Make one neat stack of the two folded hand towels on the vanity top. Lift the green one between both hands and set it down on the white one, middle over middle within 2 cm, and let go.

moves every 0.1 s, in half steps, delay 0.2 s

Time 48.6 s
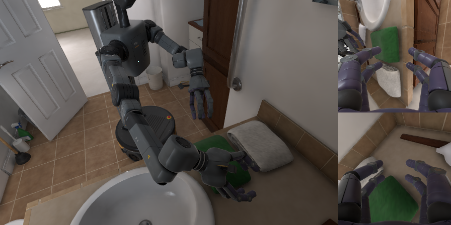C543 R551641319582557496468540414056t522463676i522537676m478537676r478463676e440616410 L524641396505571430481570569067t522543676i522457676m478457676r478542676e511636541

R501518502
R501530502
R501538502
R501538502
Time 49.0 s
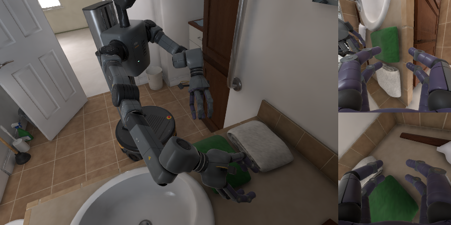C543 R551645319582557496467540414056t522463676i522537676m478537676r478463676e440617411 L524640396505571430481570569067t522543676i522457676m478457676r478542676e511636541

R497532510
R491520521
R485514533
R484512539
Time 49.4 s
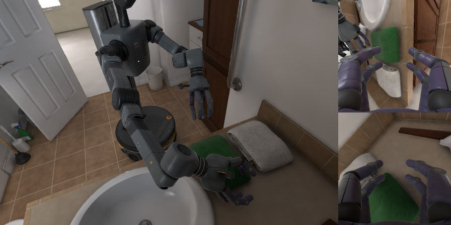C543 R551650321582557495467540414056t522463676i522537676m478537676r478462676e436625410 L524640396505571430481570569067t522543676i522457676m478457676r478542676e511636541

R485512541500498503500
R486512542r500502500
R486512545
R485512543r500503500
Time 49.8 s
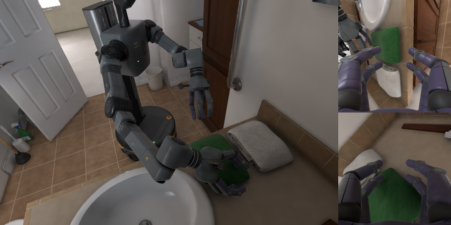C543 R547650329582557495467540414056t522463676i522537676m478539676r478461676e424636410 L524640396505571430481570569067t522543676i522457676m478457676r478542676e511636541

R485512541m500498500
R489512535m500497500r500504500
R491512529
R495512521m500496500r500505500
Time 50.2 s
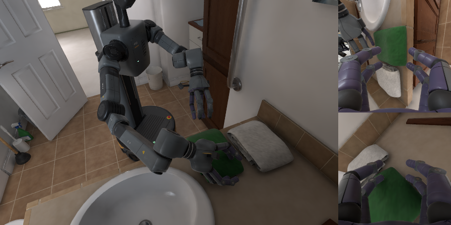C543 R544650338582557495467540414056t522463676i522537676m478540676r478461676e415640410 L524640396505571430481570569067t522543676i522457676m478457676r478542676e511636541

R498512511501496502500t500497500i500503500m500499500r500502500
R497510502504494502500m500499499
R495506496507490500500t500495500i500505500m500503499r500499500
R491502494510484497500i500504500r500499500
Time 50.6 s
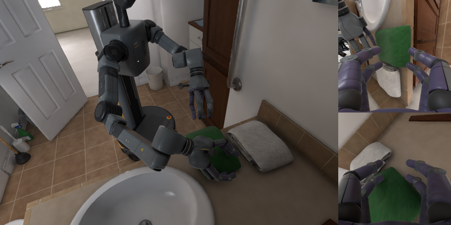C543 R543650339582557498469541414059t522461676i522539676m478539676r478460676e413641410 L524640396505571430481570569067t522543676i522457676m478457676r478542676e511636541

R490496493515482497500t500495500i500506500m500507500r500496500
R489490491516480495500r500495499
R490490493515480494500t500494500i500506500m500506501r500493500
R490492493514482495500t500496500m500504500
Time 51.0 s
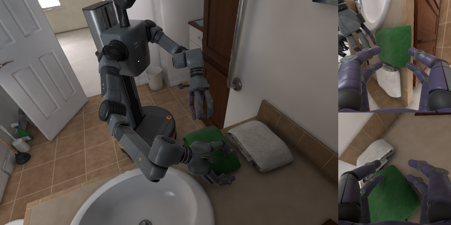C543 R541650338583554514482551416070t522456676i522544676m478544676r478457676e421637410 L524641396505571430481570569067t522543676i522457676m478457676r478542676e511636541

R491492494512484496500t500496500i500504500m500504500r500495500
R495492496510488497500
R496494498506494498500
hold
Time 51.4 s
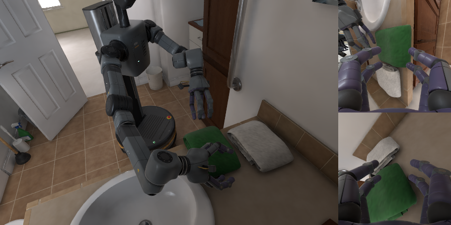C543 R539648337583548530494560420079t522451676i522549676m478549676r478451676e432627409 L524641396505571430481570569067t522543676i522457676m478457676r478542676e511636541

hold
hold
hold
R501500502
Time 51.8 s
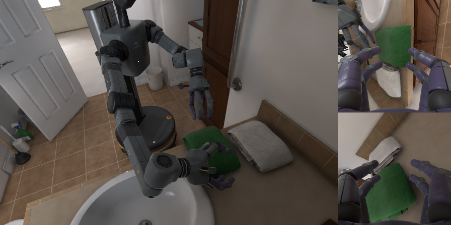C543 R539648337582548531495560420079t522451676i522549676m478549676r478450676e432626409 L524641396505571430481570569067t522543676i522457676m478457676r478542676e511636541

L500502500
R500506500 L498518497500498500500
R500512500 L492536493500496500500
R500518500 L491550487500494500500
R500520500501498502500 L489556485500494500500
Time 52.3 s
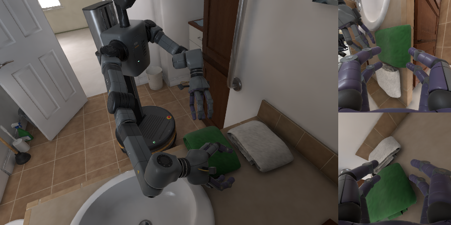C543 R539649337582548530494560420079t522451676i522549676m478549676r478450676e432626409 L524643395505571430480570569067t522543676i522457676m478457676r478542676e510638541

R500518500 L491548487500494500500
R500512503500496500500 L495538489500494500500
R499506506 L499522486e496496495
R499502508500494500500 L504508482e501482492
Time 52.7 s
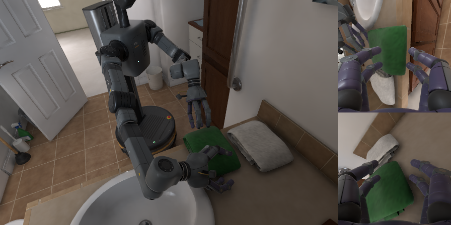C543 R539653337582548532496561421079t522451676i522549676m478549676r478450676e435624410 L522655392509571430477569568067t522543676i522457676m478457676r478542676e507642540

R497502512500494500500 L507502482e503476490
R497502517501494502500 L507500482e502476489
R496502515500494503500 L507500485e499482488
R498502514 L503496488e497486490
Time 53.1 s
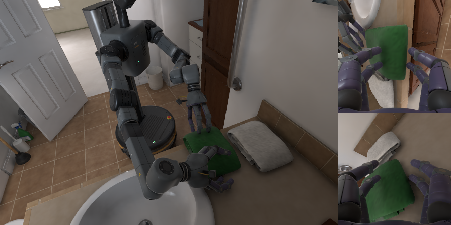C543 R538653340580548535499560420079t522451676i522549676m478550676r478450676e435625410 L523656388509571430477569568067t522543676i522457676m478457676r478545676e507637538

R497492510 L503486490r500496500e506478495
R499478506m500495501 L501470494i500502500m500501500r500497500e514468499
R501452504m500492500 L500448497t500491499i500508499m500507499r500489499e513464498
R499428506m500490500 L499428498t500491499m500508499
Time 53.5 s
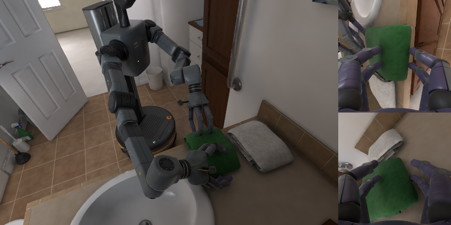C543 R538652341579549536499560420079t522451676i522549676m478556676r478453676e433626410 L524655386509572431476569568070t522546676i522457676m478457676r478549676e509632537

R499412506m500488500r500498500 L500414500t500493499m500508499
R499410506m500486500 L499410498e512438493
R501422504m500485500 L499420498e514438499
R501438504m500483499 L502436499m500503500
